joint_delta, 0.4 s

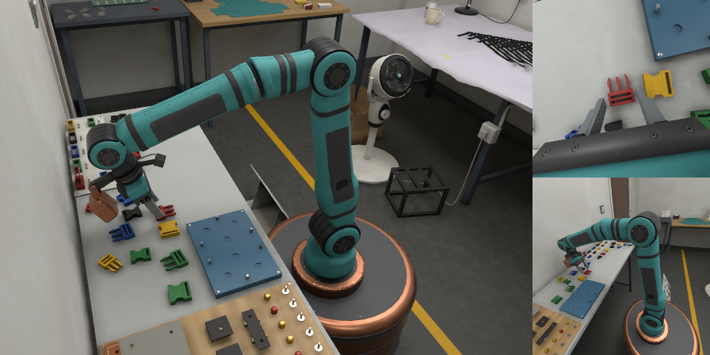R joints 29 6 103 -2 94 -4, 547 -274 885, -35 16 -92, 42 91 0, 55. Base. Camera 1007 482 1632, -61 -51 -60, -66 75 4

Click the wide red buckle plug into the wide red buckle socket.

R500504515500480500500 B500500500
